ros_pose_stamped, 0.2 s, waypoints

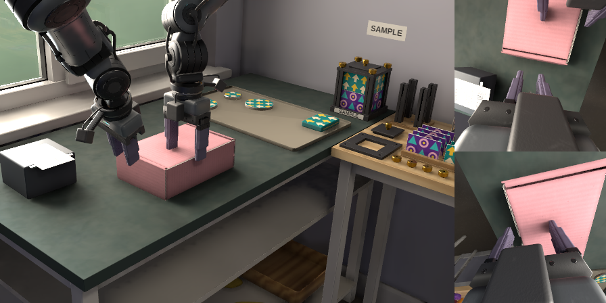R 391 19 835, 1 0 -100, 100 1 1, 76. L 431 156 855, 21 -36 -91, -98 -2 -22, 30. Base. Camera -388 849 1330, 57 -72 -40, -77 -64 4
right_pose: {position: {x: 0.3906, y: 0.0187, z: 0.8349}, orientation: {x: 0.704, y: 0.710, z: 0.002, w: 0.002}}
right_gripper: {position: 0.0755}
left_pose: {position: {x: 0.4307, y: 0.1563, z: 0.8546}, orientation: {x: 0.684, y: -0.697, z: 0.208, w: 0.051}}
left_gripper: {position: 0.0302}
base: {forward: 0.0000, left: 0.0000, turn_left: 0.000}

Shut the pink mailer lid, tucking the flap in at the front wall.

right_pose: {position: {x: 0.3893, y: 0.0189, z: 0.8320}, orientation: {x: 0.705, y: 0.710, z: 0.000, w: 0.000}}
right_gripper: {position: 0.0752}
left_pose: {position: {x: 0.4413, y: 0.1800, z: 0.8597}, orientation: {x: 0.669, y: -0.686, z: 0.277, w: -0.075}}
base: {forward: -0.0001, left: 0.0000, turn_left: 0.000}
